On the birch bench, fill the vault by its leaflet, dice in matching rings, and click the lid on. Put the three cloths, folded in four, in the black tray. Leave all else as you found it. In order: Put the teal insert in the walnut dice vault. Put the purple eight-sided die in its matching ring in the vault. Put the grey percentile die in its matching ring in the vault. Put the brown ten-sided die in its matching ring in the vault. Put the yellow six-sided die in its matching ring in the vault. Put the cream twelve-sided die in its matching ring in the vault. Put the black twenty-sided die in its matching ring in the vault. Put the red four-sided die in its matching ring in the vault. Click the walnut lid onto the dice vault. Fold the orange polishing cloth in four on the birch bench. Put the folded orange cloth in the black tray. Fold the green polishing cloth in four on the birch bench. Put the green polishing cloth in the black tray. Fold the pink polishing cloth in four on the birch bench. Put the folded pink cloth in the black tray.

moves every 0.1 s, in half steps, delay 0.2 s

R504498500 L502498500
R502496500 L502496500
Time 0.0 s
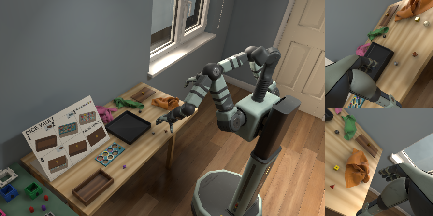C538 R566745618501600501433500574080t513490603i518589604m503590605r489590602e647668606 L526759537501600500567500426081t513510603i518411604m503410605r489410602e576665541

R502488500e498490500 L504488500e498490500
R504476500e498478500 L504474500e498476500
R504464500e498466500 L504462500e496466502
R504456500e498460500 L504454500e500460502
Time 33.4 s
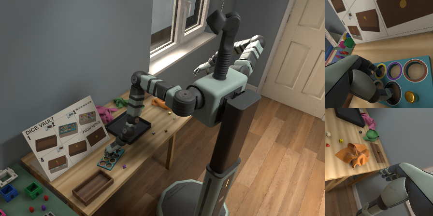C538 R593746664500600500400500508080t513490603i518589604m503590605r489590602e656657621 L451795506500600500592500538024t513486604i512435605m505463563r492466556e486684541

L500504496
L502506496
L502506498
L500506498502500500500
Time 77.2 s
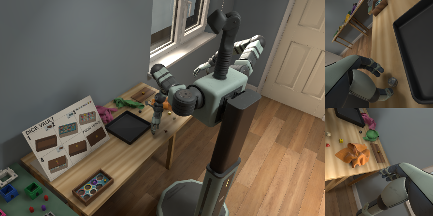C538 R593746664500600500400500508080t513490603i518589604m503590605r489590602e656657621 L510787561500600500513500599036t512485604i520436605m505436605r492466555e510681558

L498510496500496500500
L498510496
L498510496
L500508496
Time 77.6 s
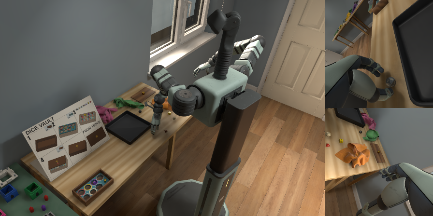C538 R593746664500600500400500508080t513490603i518589604m503590605r489590602e656657621 L509790561500600500511500599036t512485604i520436605m505436605r492466555e510683558

L502508496
L500508498
L500510498
L500510496
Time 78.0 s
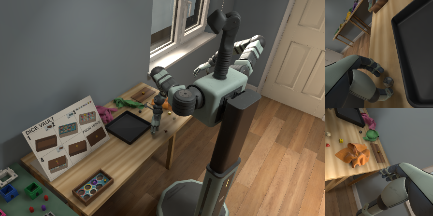C538 R593746664500600500400500508080t513490603i518589604m503590605r489590602e656657621 L509792561500600500510500599036t512485604i520436605m505436605r492466555e510685558

L500508496
L500506498
L500504498
L500502496
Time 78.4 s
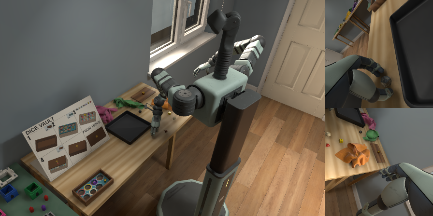C538 R593746664500600500400500508080t513490603i518589604m503590605r489590602e656657621 L509794561500600500510500599036t512485604i520436605m505436605r492466555e511687558

L500502496
L500504498
L500504498
L500504498
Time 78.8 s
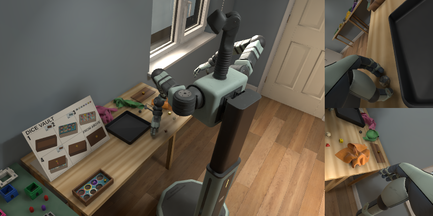C538 R593746664500600500400500508080t513490603i518589604m503590605r489590602e656657621 L509795561500600500510500599036t512485604i520436605m505436605r492466555e511688558

L500504498
L502504496
L500498498
L500498498m500499500
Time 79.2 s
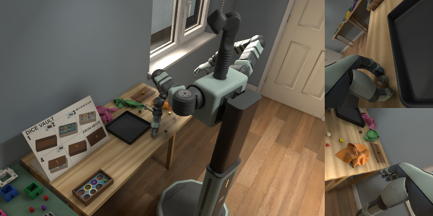C538 R593746664500600500400500508080t513490603i518589604m503590605r489590602e656657621 L509796561500600500510500599036t512485604i520436605m505436605r492466555e511689558

hold
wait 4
L500498496t500496500i500504500m500504500
L500496496t500495500i500505500m500505500
Li500505500m500505500
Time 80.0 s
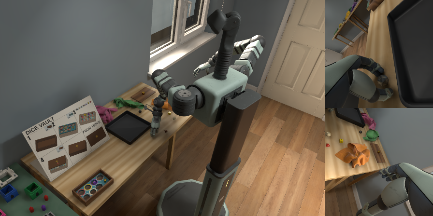C538 R593746664500600500400500508080t513490603i518589604m503590605r489590602e656657621 L509796561500600500510500599037t512485604i520436605m505436605r492466555e511689558

Lt500496500i500505500m500505500
Lt500496500i500505500m500505500
Lt500496500i500505500m500505500
Lt500496500i500505500m500505500
